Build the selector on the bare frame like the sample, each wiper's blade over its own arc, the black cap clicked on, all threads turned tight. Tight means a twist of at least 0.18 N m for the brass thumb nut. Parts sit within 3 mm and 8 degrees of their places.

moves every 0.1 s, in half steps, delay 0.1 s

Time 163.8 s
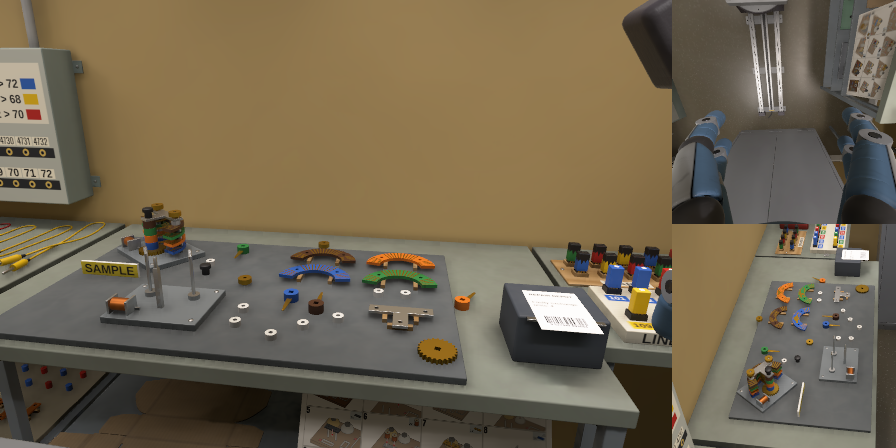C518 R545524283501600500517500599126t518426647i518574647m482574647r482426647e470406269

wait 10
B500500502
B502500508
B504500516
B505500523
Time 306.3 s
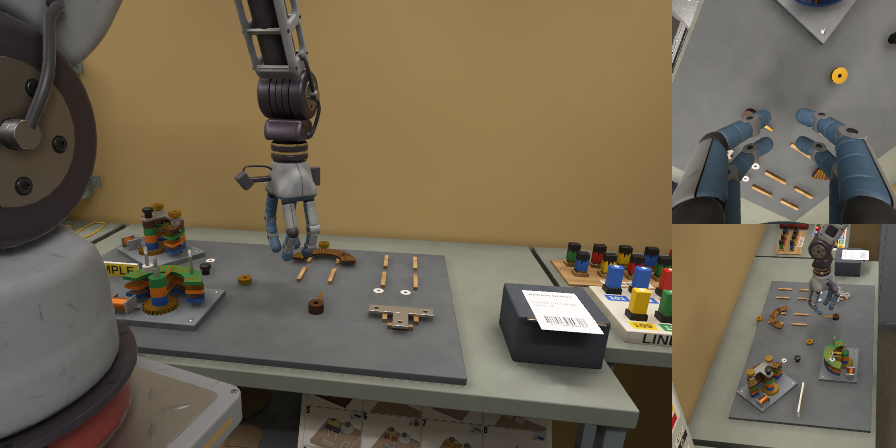C518 R490568437499600500459499591027t518478647i518521647m482522646r482479646e473429387

R621530501501548497500
R621528501499548498500
R619528500499546498500
R610526501502540499500
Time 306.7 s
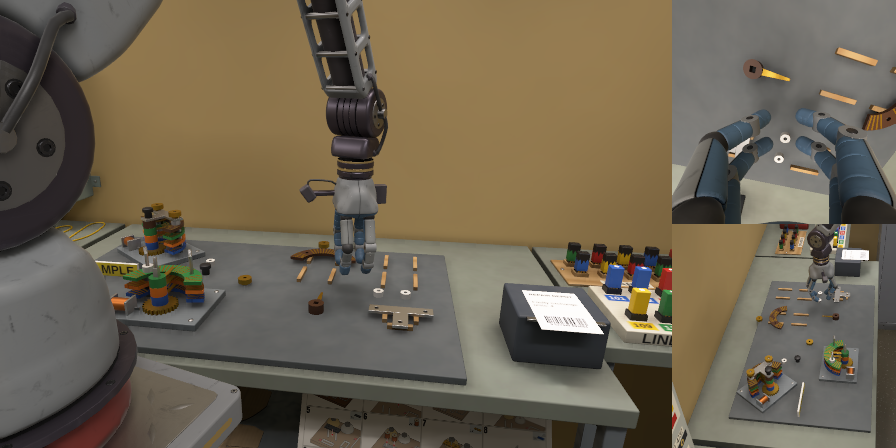C518 R513573437500600500490500600027t518478647i518521647m482522646r482479646e485436388

R597524500502532499500
R574518500499518498500
R549512499499508498500
R527506502
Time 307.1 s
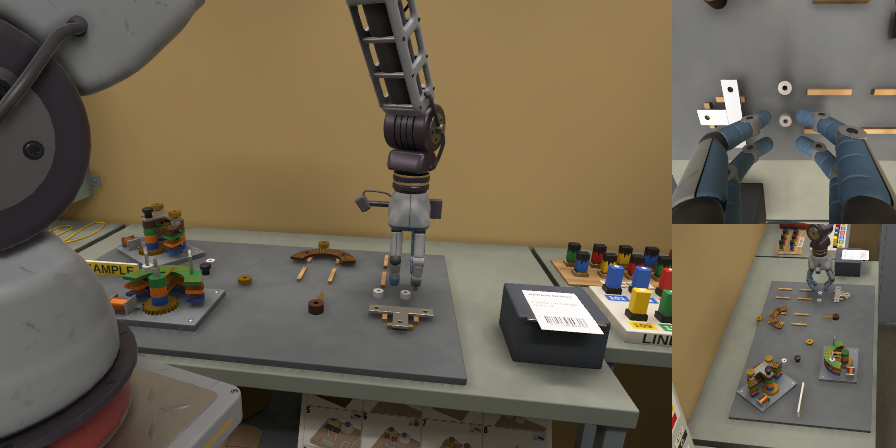C518 R534578437500600500514500599027t518478647i518521647m482522646r482479646e497444388

R513502501
hold
R500500500
hold
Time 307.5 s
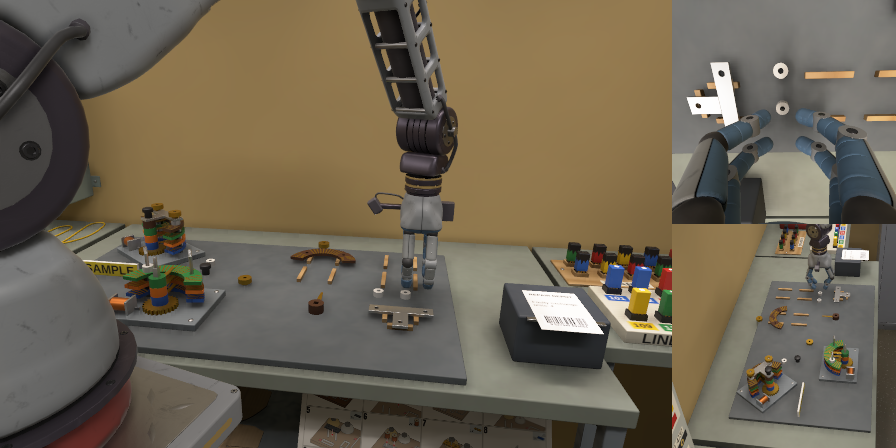C518 R538579437500600500515500599027t518478647i518521647m482522646r482479646e499446388

hold
R500518500
R499536498
R500536500
R500524500
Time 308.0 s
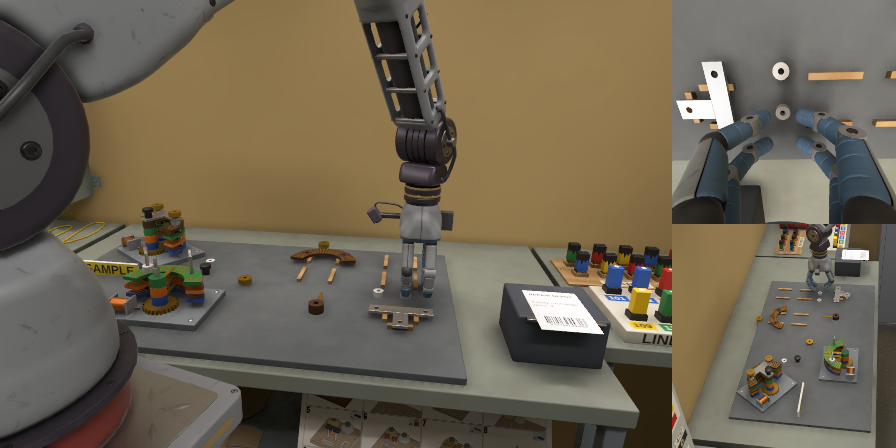C518 R538584437500600500515500599027t518478647i518521647m482522646r482479646e500449389

R500514500
hold
Ri500501500
Rt500504500i500497500m500497500r500503500
Rt500506500i500495500m500496500r500505500
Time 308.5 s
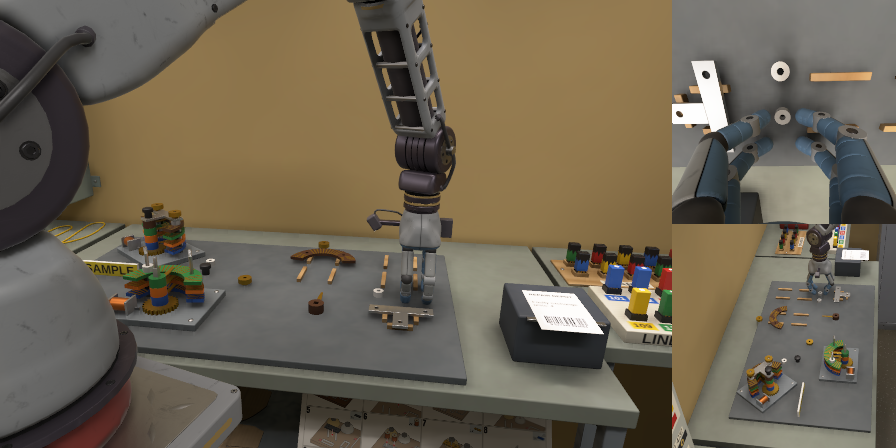C518 R538586437500600500515500599025t518479647i518521646m482521646r482479646e501451390

hold
Rt500506500i500495500m500495500r500505500
Ri500495500m500496500r500505500
Ri500495500m500496500
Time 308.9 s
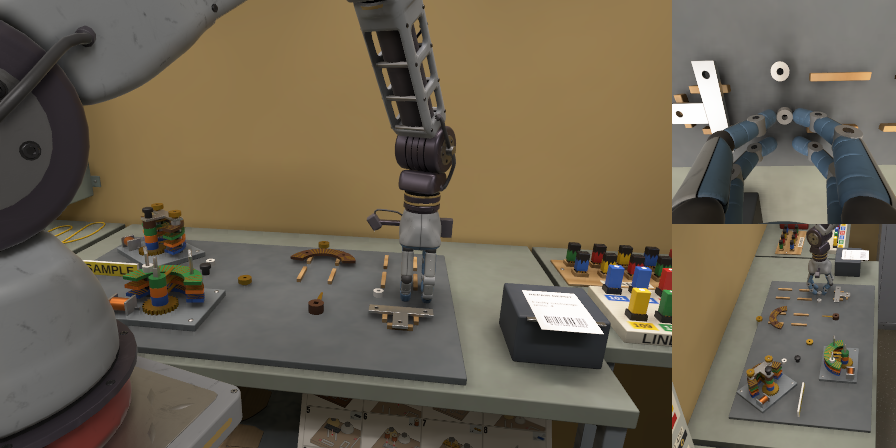C518 R538586437500600500515500599016t518486647i518518647m482516646r482484646e501451390

Rt500503498i500495498m500497499r500503499
Rt500506497i500490496m500493497r500506497
Rt500508496i500487495m500491496r500509496
hold
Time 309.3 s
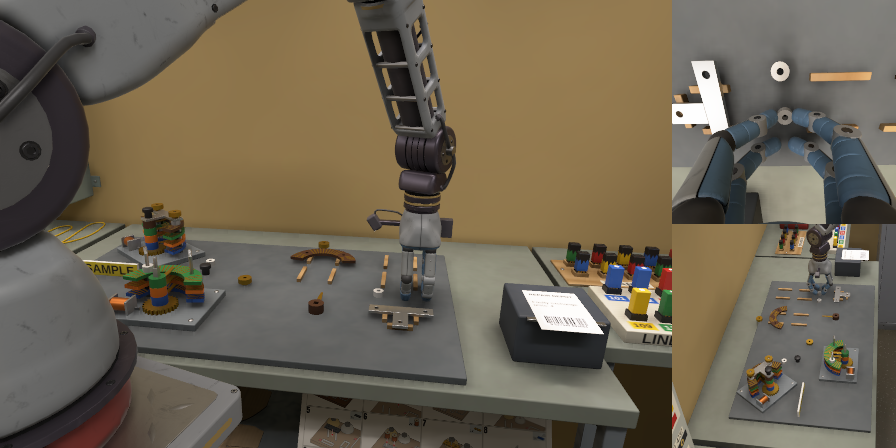C518 R538586437500600500515500599013t518487646i518516646m482509644r482492644e501451390

Rt500508497
hold
hold
R500474500
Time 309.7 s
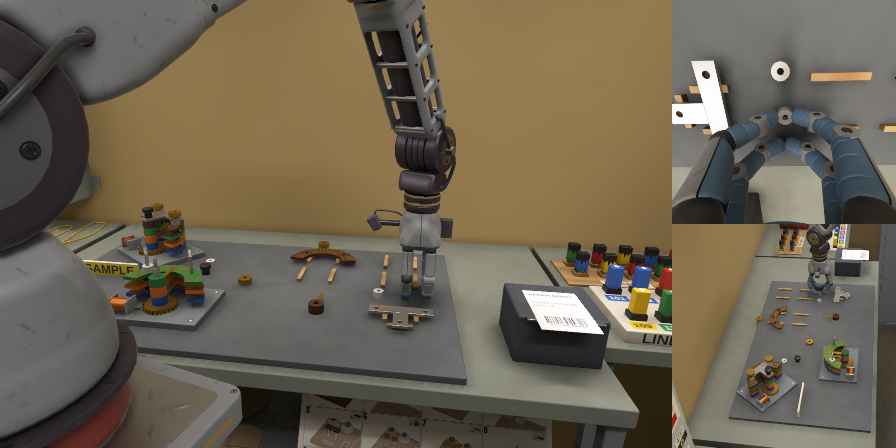C518 R538586437500600500515500599012t518487646i518516646m482507643r482494643e501451390

R497450499
R480444499
R455458496
R422466493
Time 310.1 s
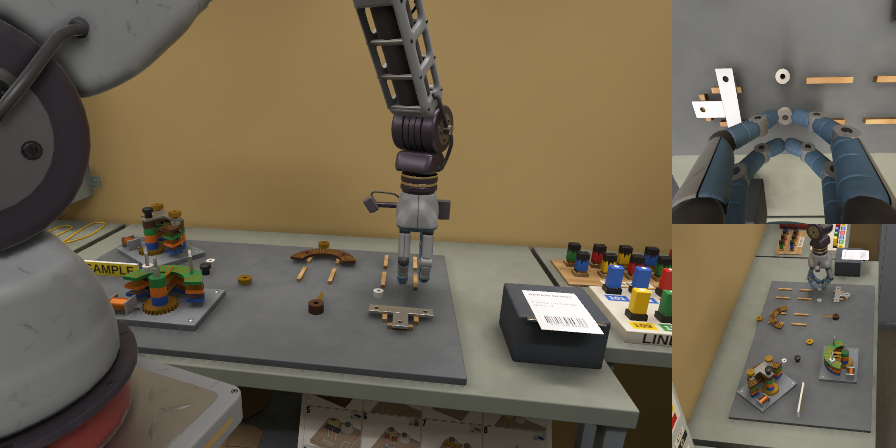C518 R533576436500600500515500599012t518487646i518516646m482507643r482494643e496442387

R398472492
R381474488
R374474488
R371472488
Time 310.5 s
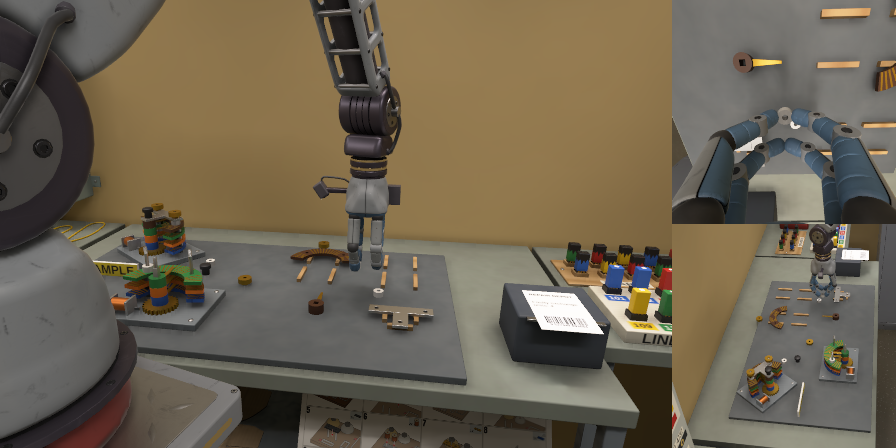C518 R512571434501600500515500599012t518487646i518516646m482507643r482494643e485434386

R371472488
R371472488
R369472489
R371472488
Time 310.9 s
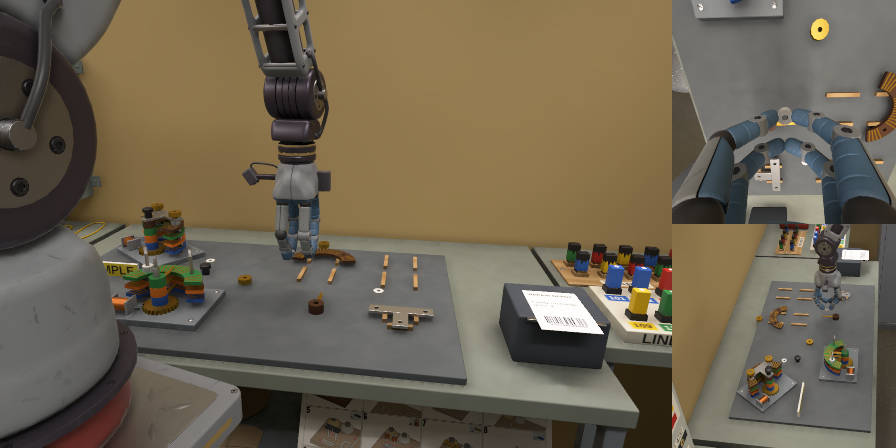C518 R483565432501600500515500599012t518487646i518516646m482507643r482494643e468425383

R373474487
R381480488
R395486491
R422496493
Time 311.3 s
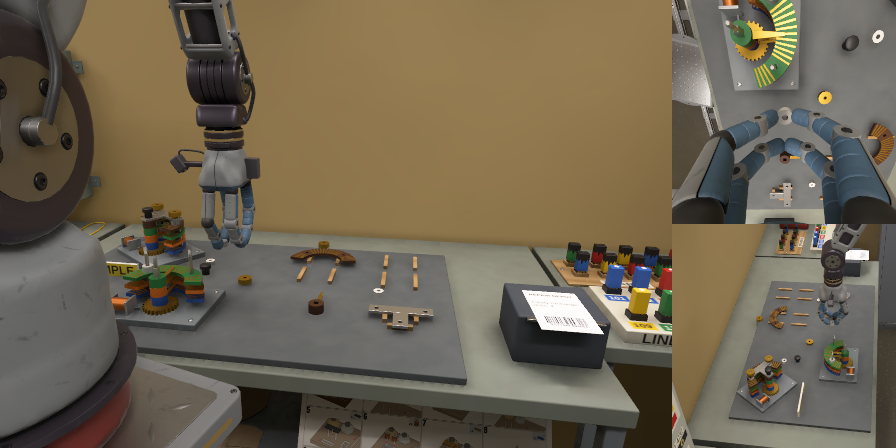C518 R456560430501600500515500599012t518487646i518516646m482507643r482494643e452418379

R446502494
R470504498
R486502500
hold
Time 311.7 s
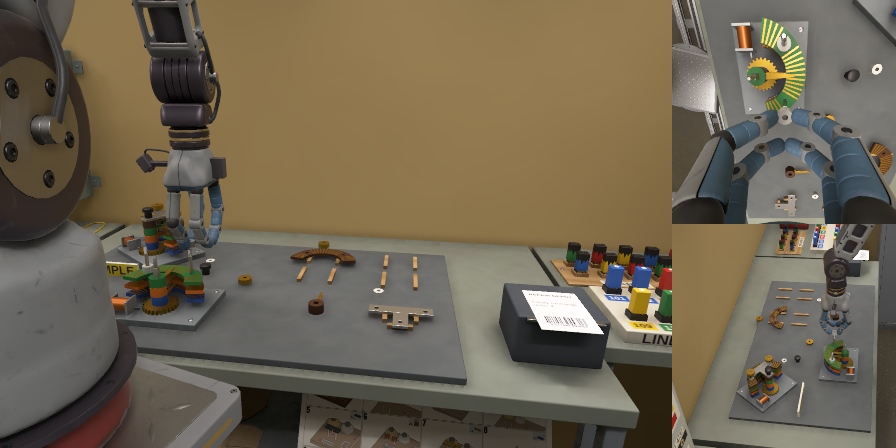C518 R446560429500600500515500599012t518487646i518516646m482507643r482494643e445417379

hold
hold
R500502500
R500504500
R500508500
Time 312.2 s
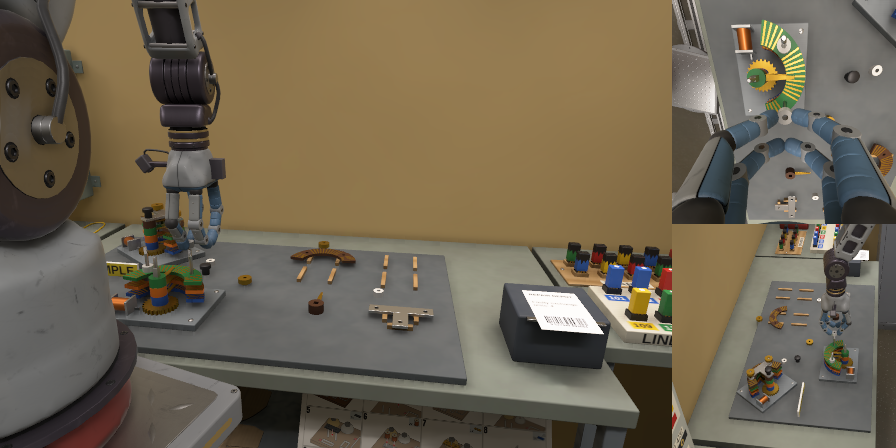C518 R446560429500600500515500599012t518487646i518516646m482507643r482494643e445418379

R500510500
R500510500
R500508500
R500506500
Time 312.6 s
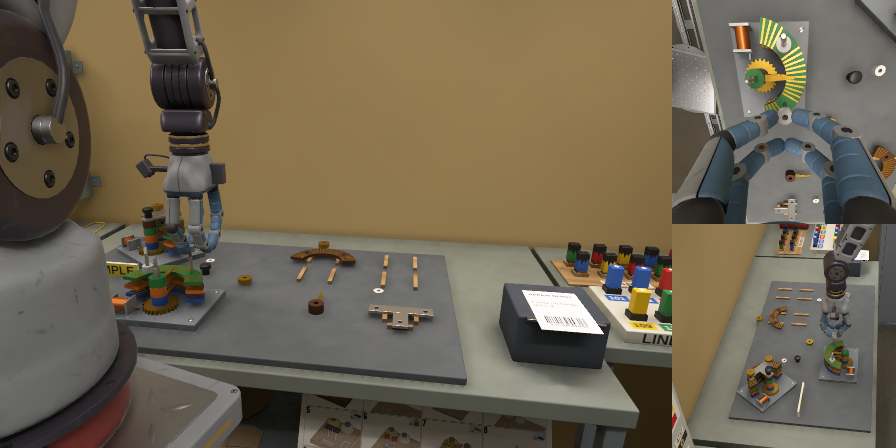C518 R446562429500600500515500599012t518487646i518516646m482507643r482494643e445419381

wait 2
Ri500487495
hold
R500512500
R500534500500502500500
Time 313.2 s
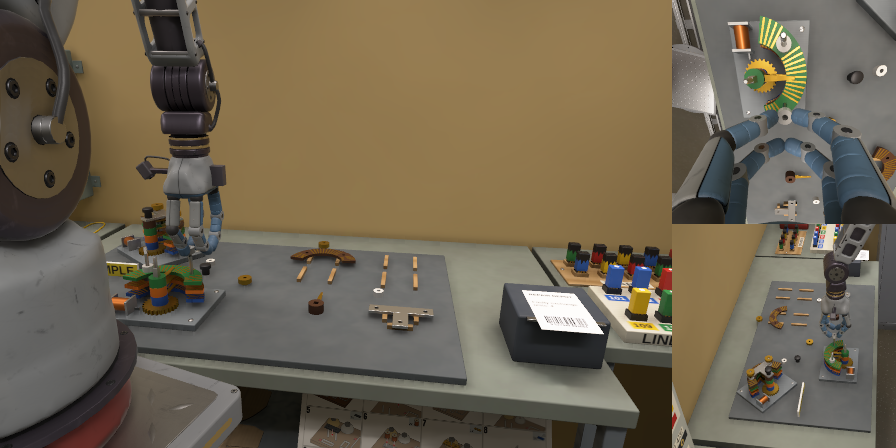C518 R446563429500600500515500599012t518487646i518516646m482507643r482494643e445419381

R500544500
R502538499
R500526500t500504499i500494498m500499500r500501500
Rt499500500i500499500m500499500r500501500
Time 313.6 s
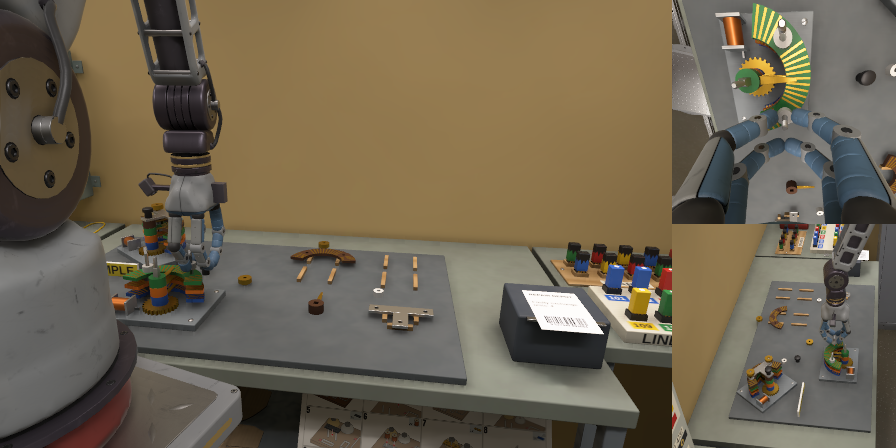C518 R446570429500600500516500599012t518487646i518515646m482507643r482494643e445424387

Rt500499500i500501500m500501500r500499500
hold
Rt500500499i500501500m500502500r500498500
Rt500499500
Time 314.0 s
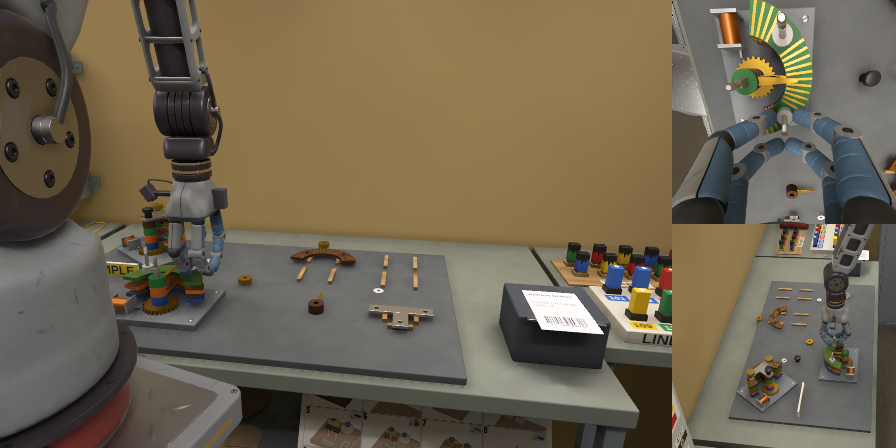C518 R446572429500600500516500599016t518485647i518517647m482508643r482493644e445425388

Rt500495499i500505499m500505500r500494500
Rt500495500i500505500m500508502r500491502
Ri500503500m500508502r500491502
Rm500507502r500493502
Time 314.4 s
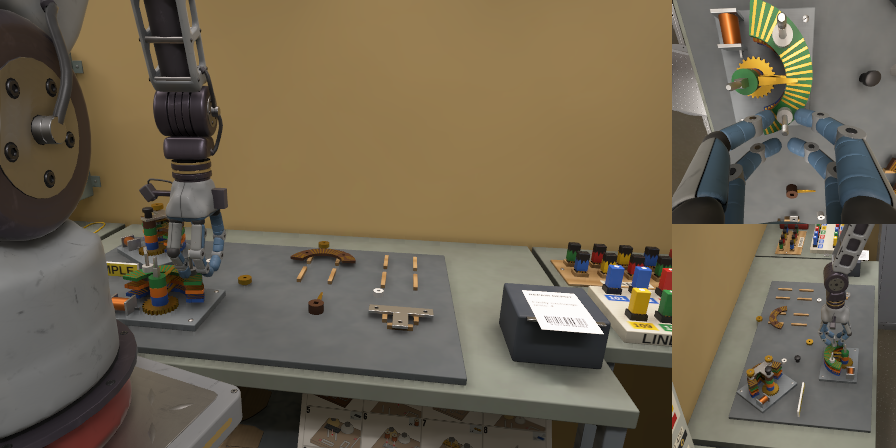C518 R446572429500600500516500599023t518481646i518521646m482513644r482487644e445425388

Rt501499500i500499500
Rm500503501r500497501
hold
hold
R501500502
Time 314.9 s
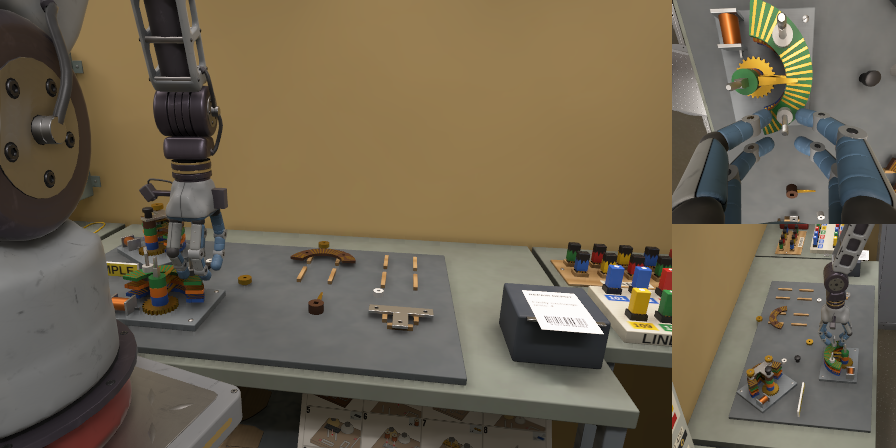C518 R446572429500600500516500599025t519480646i518521646m482520646r482480646e445425388

R500496504t500497500i500502500m500503500r500497500
R500478504t500495500i500504500m500505500r500495500
R501458502
R500446500
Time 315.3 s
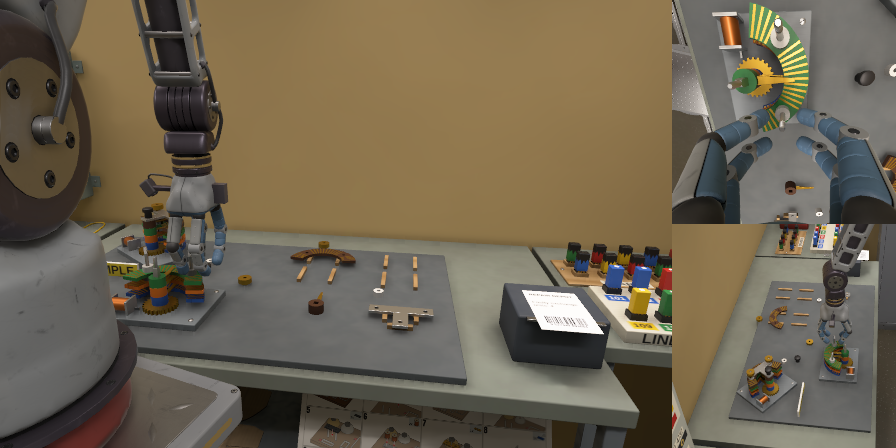C518 R446567429500600500516500599032t519475646i518524646m482524646r482476646e445422384

R502446503
R514458517500496500500
R528478537500494500500
R545502564500486500500
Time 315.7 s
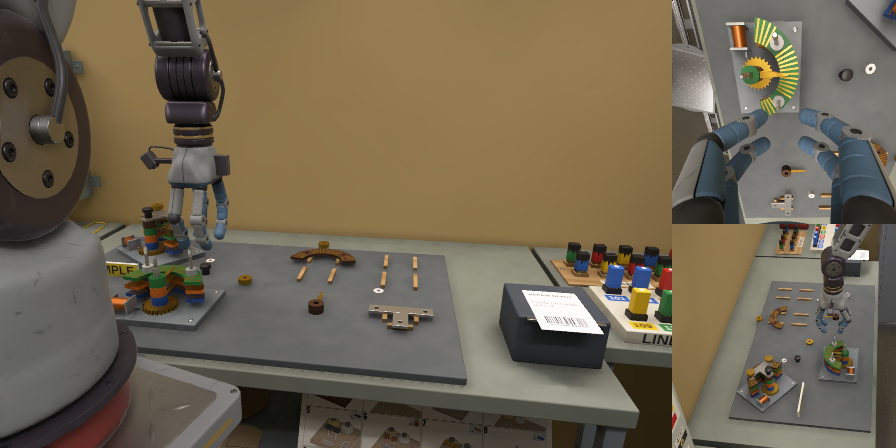C518 R448559432500600501514500599034t519475646i518525646m482525646r482475646e446418379

R560518583500474500500
R570530595500468500500
R573532598500466500500
R575534602500466500500
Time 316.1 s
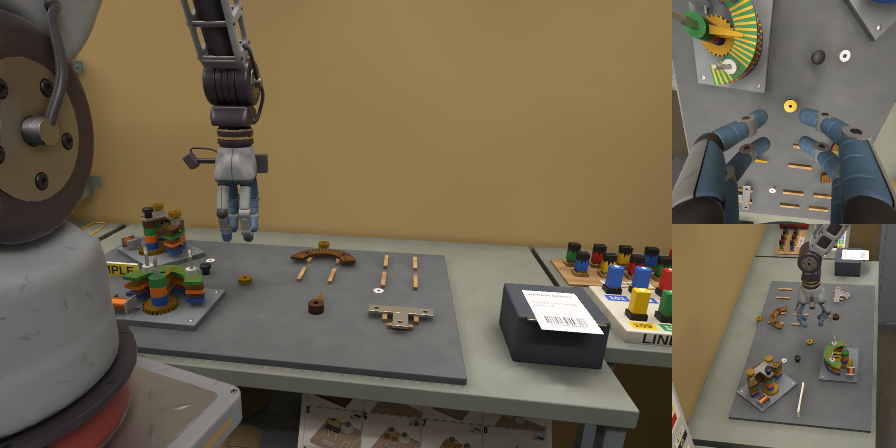C518 R461563450499600500495500600034t519475646i518525646m482525646r482475646e453426389

R574532600502466499500
R574532600502466499500
R574532600502466499500
R574532600502466499500
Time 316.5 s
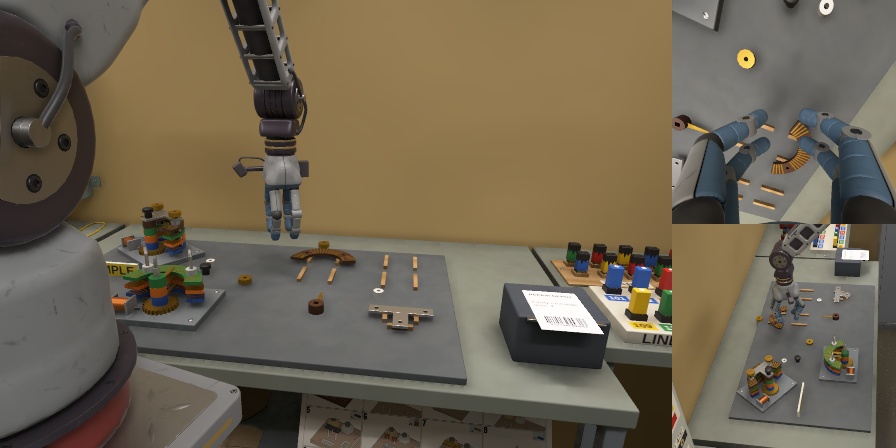C518 R478569472500600499469500595034t519475646i518525646m482525646r482475646e462442402

R574532600502466499500
R569530593503470501500
R561526584503476501500
R545518564502486499500
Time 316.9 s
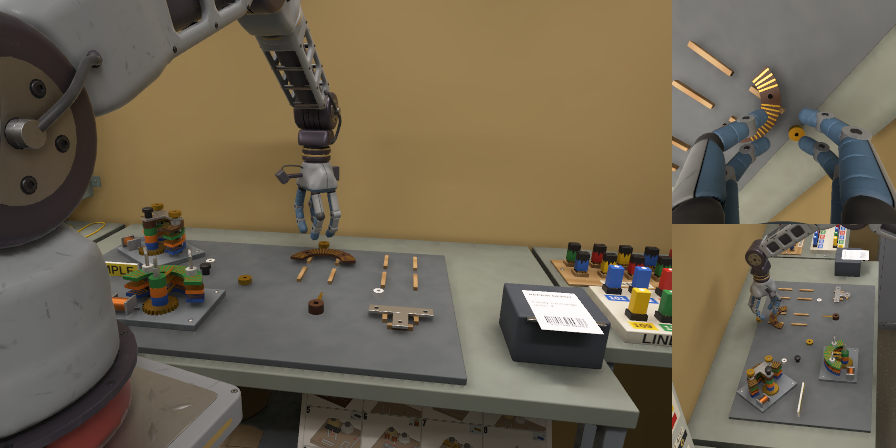C518 R494576492499600499448500585034t519475646i518525646m482525646r482475646e470465413

R530514543
R518504524
R508502512
R502500503
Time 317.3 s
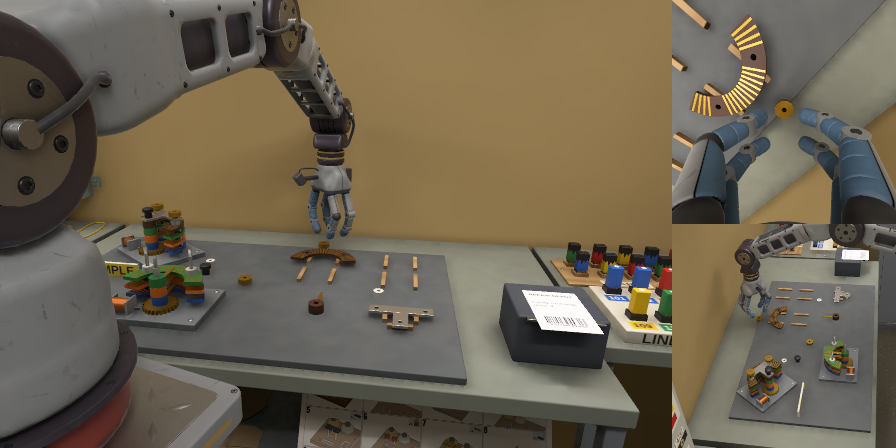C518 R500578501500600500444500583034t519475646i518525646m482525646r482475646e474482417

hold
hold
hold
R498528501500498500500
R498552501t500501500i500499500m500499500r500501500
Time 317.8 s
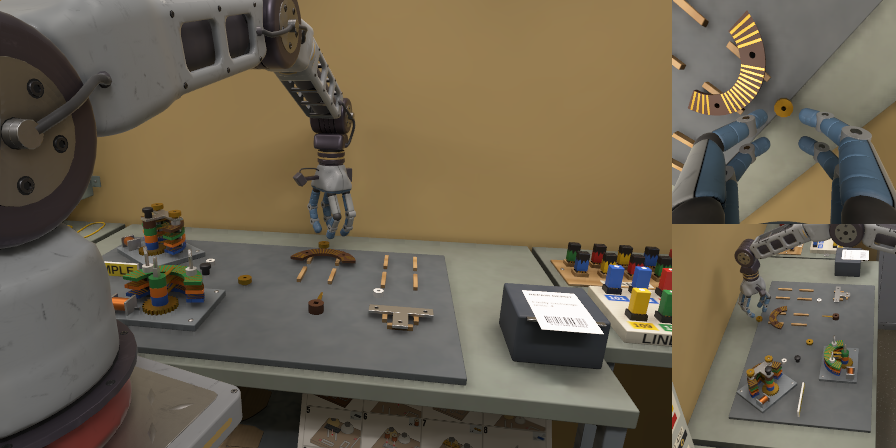C518 R500579501500600500444500583034t519475646i518525646m482525646r482475646e474482417

R500542500t500504500i500495500m500495500r500505500
R500510500t500508500i500492500m500492500r500508500
Rt500510500i500494500m500490500r500510500
Rt500504500i500495500m500495500r500505500
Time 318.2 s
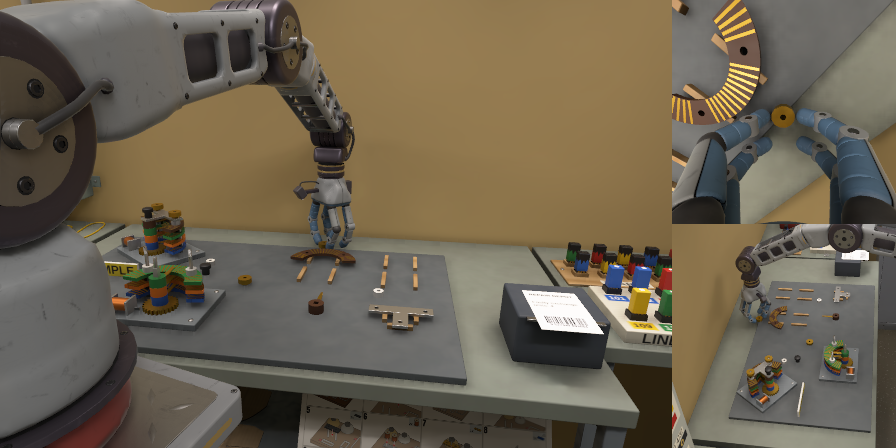C518 R500586501500600500444500583023t519480646i518519646m482519646r482480646e474487418

Rt499500500i500499500m500499500r500501500
Rt500504498i500491497m500494498r500506498
Rt500511496i500484494m500487495r500513495
Rt500514494i500479491m500483492r500518492
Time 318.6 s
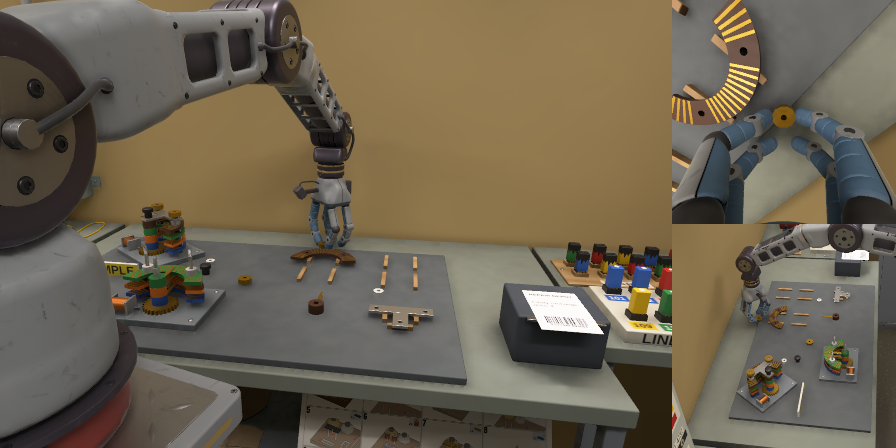C518 R500586501500600500444500583021t518482647i518519647m482515646r482485646e474487418

Ri500481492r500512494
Rt500515495i500479492m500491496r500509496
hold
hold
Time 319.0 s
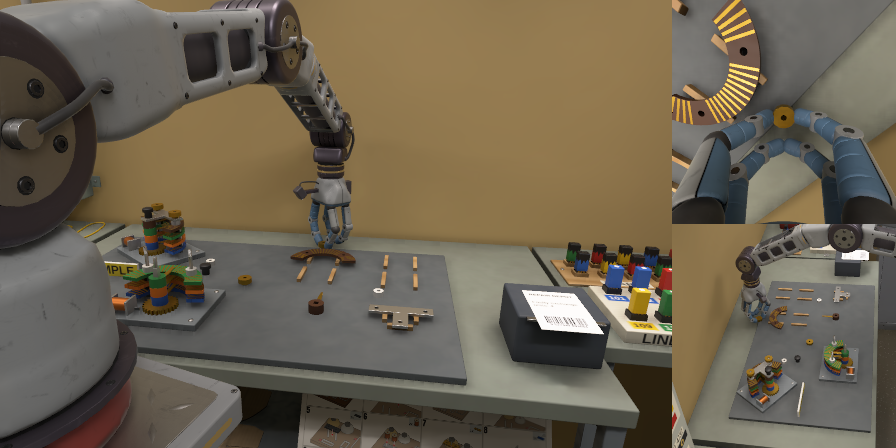C518 R500586501500600500444500583018t518483646i518517646m482506642r482494642e474487418

R500470500
R496444498
R481444486
R463468472
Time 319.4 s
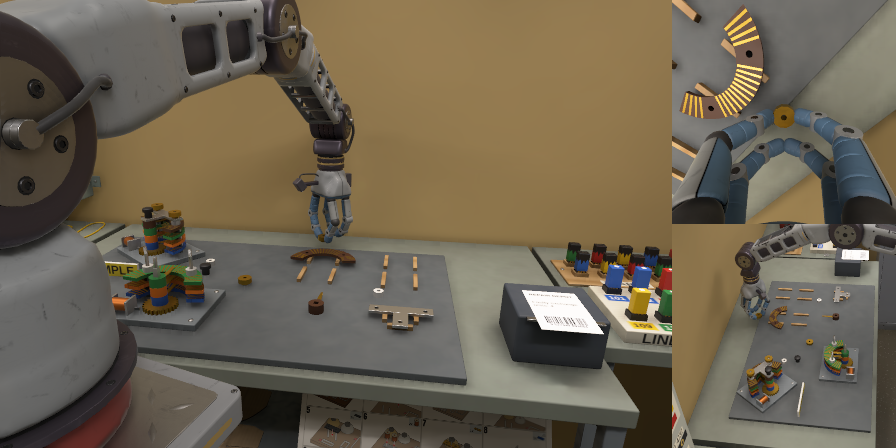C518 R499580501500600500444500583018t518483647i518518647m482506642r482494643e474482417

R441482452
R423494440
R410498430
R407500425
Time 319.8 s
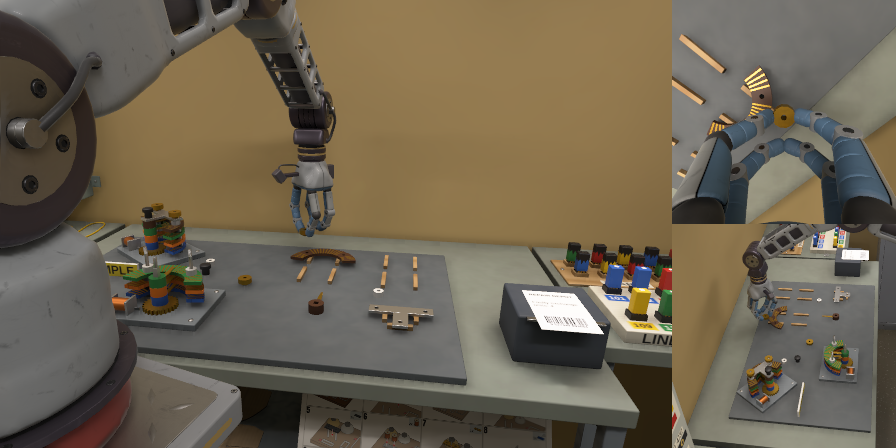C518 R485575490500600500444500583018t518483647i518518647m482506642r482494643e465459411

R411498428
R421502436
R438512452
R457522466
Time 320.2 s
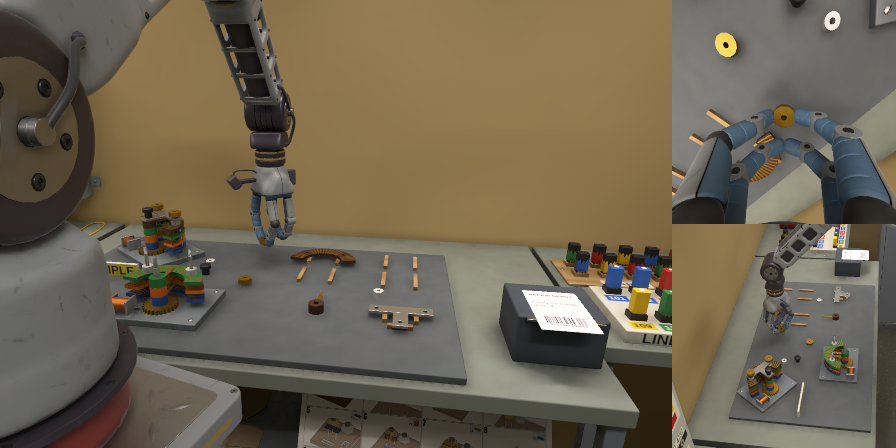C518 R468575476500600500444500583018t518483647i518518647m482506642r482494643e457449407

R478534481
R494540494
R500536500
R500524500
